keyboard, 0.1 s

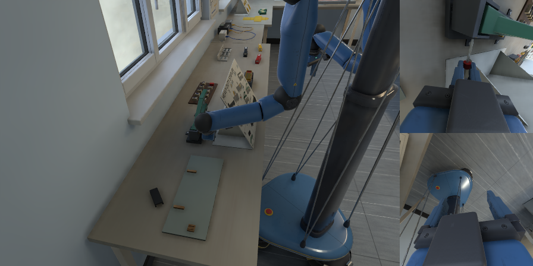R 528 582 1198, 0 100 0, 81 0 59, 94. L 20 706 908, 16 74 65, 17 -67 72, 16. Base. Camera 1501, -4 61 79, 100 6 0

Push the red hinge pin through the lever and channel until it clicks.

L> a1 x9
